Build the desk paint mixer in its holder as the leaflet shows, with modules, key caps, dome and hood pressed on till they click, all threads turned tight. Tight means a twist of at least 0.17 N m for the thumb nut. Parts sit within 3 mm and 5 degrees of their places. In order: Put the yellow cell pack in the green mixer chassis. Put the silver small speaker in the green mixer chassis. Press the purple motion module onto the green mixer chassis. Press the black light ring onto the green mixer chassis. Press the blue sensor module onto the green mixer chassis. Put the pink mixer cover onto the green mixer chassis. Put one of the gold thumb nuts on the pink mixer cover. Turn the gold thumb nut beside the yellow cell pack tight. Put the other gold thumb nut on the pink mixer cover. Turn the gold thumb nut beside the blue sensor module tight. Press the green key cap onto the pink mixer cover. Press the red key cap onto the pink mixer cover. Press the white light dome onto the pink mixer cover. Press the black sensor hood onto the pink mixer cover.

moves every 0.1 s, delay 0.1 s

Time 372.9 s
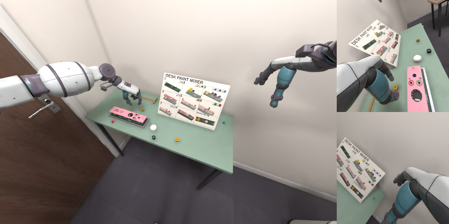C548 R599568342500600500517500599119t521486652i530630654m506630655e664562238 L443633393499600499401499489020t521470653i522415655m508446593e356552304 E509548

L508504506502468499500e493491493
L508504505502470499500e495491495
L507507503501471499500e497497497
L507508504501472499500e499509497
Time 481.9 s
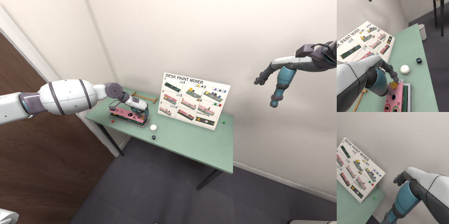C548 R599568342500600500517500599119t521486652i530630654m506630655e664562238 L458644370500600501401500485000t505455654i539429654m509444587e351559296 E509548

Lt511509500i490491500
Lt516509500i485492500
Lt515505500i487496500
Lt509498499i493502499
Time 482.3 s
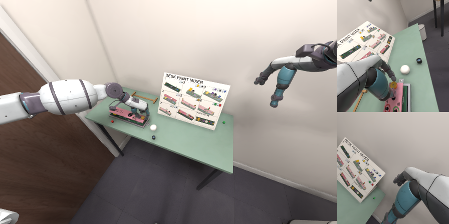C548 R599568342500600500517500599119t521486652i530630654m506630655e664562238 L458644370500600501401500485009t515462654i531420654m509444587e351559296 E509548

Lt504491498i498509498
Lt501488498i501512498
Lt499490498i502512498
Lt498490498
Lt497489497i503511497
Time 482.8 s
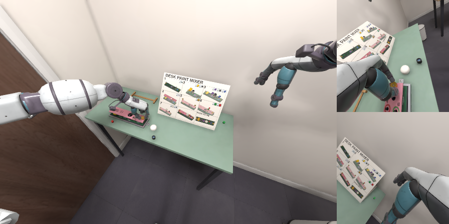C548 R599568342500600500517500599119t521486652i530630654m506630655e664562238 L458644370500600501401500485007t523460653i524422654m509444587e351559296 E509548

Lt496489498i504512497
Lt495488498i506513497
Lt495486498i506513497
Lt496485498i505514497
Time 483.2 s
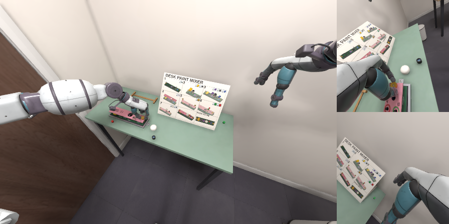C548 R599568342500600500517500599119t521486652i530630654m506630655e664562238 L458643370500600501401500485006t518460654i528423655m509444587e351559296 E509548

Lt497485498i502513497
Lt500486498i501513497
Lt496496499i503503499
Lt495499499i504500499
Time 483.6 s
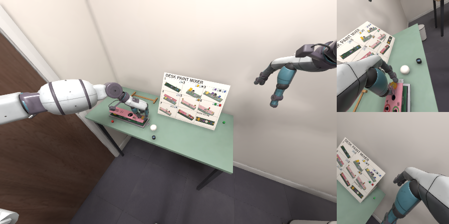C548 R599568342500600500517500599119t521486652i530630654m506630655e664562238 L458643370500600501401500485000t510455654i536429655m509444587e351559296 E509548

Lt495501499i503498499
Lt500504500i500495500
Lt507508500i493492500
Lt515509500i487491500
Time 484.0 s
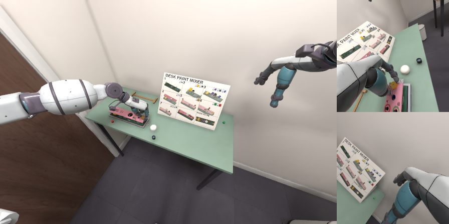C548 R599568342500600500517500599119t521486652i530630654m506630655e664562238 L458644370500600501401500485000t505455653i540428654m509444587e351559296 E509548

Lt516507500i485493500
Lt511502500i490499500
Lt505494499i496506499
Lt502489498i500512498
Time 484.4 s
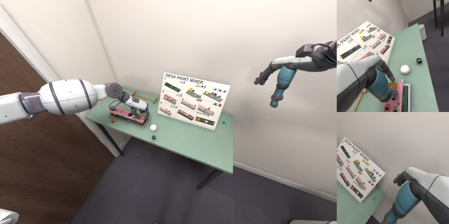C548 R599568342500600500517500599119t521486652i530630654m506630655e664562238 L458644370500600501401500485012t522464653i524419654m509444587e351559296 E509548

Lt499489498i502513498
Lt498490498
Lt497490498i503512497
Lt497489498i504512497
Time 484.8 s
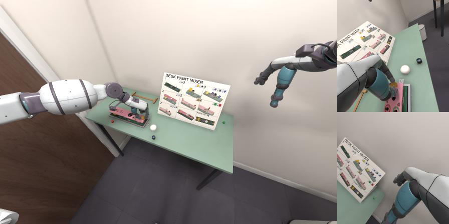C548 R599568342500600500517500599119t521486652i530630654m506630655e664562238 L458644370500600501401500485006t522460653i524422655m509444587e351559296 E509548

Lt496488497i505512496
Lt496487497i506513496
Lt496486498i505513497
Lt498486498i504514497
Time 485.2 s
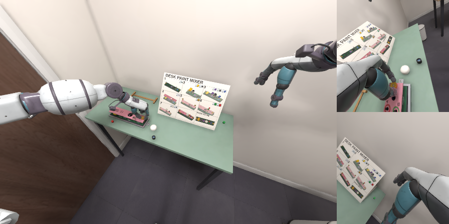C548 R599568342500600500517500599119t521486652i530630654m506630655e664562238 L458644370500600501401500485004t516459653i530424654m509444587e351559296 E509548

Lt500486498
Lt496496500i503504500
Lt496498500i503501500
Lt495500500i504499500
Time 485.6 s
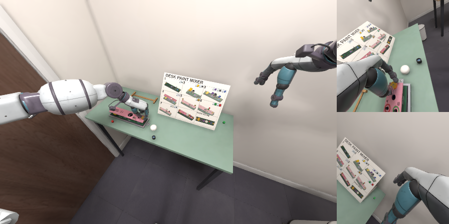C548 R599568342500600500517500599119t521486652i530630654m506630655e664562238 L458643370500600501401500485000t508455654i537429655m509444587e351559296 E509548

Lt498502499i502497499
Lt505507500i496493500
Lt513509500i489491500
Lt517509500i485492500
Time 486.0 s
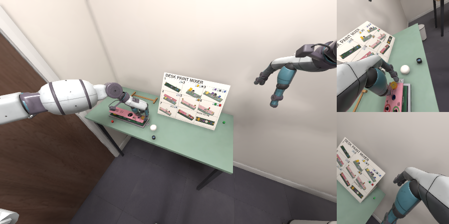C548 R599568342500600500517500599119t521486652i530630654m506630655e664562238 L458644370500600501401500485001t506456653i539426654m509444587e351559296 E509548

Lt513504499i488497499
Lt508497499i494504499
Lt503490498i499510498
Lt501488498i501512498
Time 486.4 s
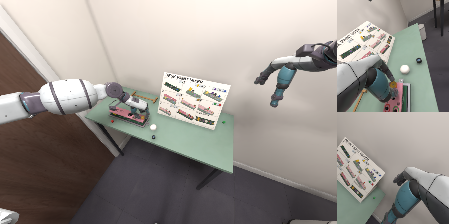C548 R599568342500600500517500599119t521486652i530630654m506630655e664562238 L458644370500600501401500485011t523463653i524420654m509444587e351559296 E509548

Lt498490498i501512498
Lt497490498i502511498
Lt497489498i504511497
Lt496488498i505512497
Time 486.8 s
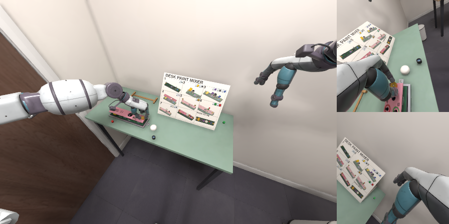C548 R599568342500600500517500599119t521486652i530630654m506630655e664562238 L458643370500600501401500485007t522460653i524422655m509444587e351559296 E509548

Lt495487498i506513497
Lt495486498i505513497
Lt496485497i504514496
Lt498485498i502514497
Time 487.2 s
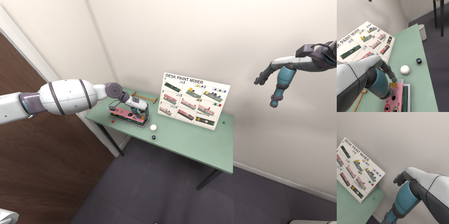C548 R599568342500600500517500599119t521486652i530630654m506630655e664562238 L458643370500600501401500485003t514458654i532425655m509444587e351559296 E509548

Li501513497
Lt496497500i503502500
Lt495500499i505499499
Lt496502499i504497499
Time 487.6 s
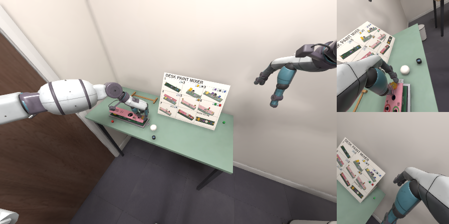C548 R599568342500600500517500599119t521486652i530630654m506630655e664562238 L458643370500600501401500485000t508455654i538429655m509444587e351559296 E509548

Lt501505499i499494499
Lt509509500i491492500
Lt515509500i485492500
Lt515507500i486495500
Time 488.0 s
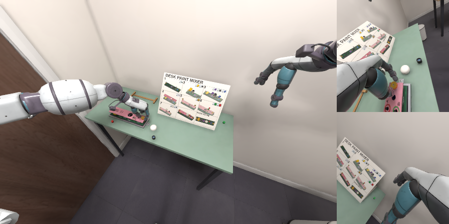C548 R599568342500600500517500599119t521486652i530630654m506630655e664562237 L458644370500600501401500485004t508459653i537424654m509444587e351559296 E509548

Lt510500500i492501500
Lt505492499i498508499
Lt502487498i501512498
Lt499489498i502512498
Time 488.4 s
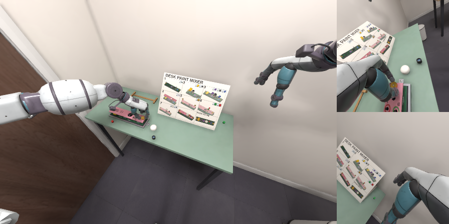C548 R599568342500600500517500599119t521486652i530630654m506630655e664562238 L458644370500600501401500485007t523461653i524421654m509444587e351559296 E509548

Lt498490498
Lt497490498i503511497
Lt496489498i503512497
Lt496488497i505512496
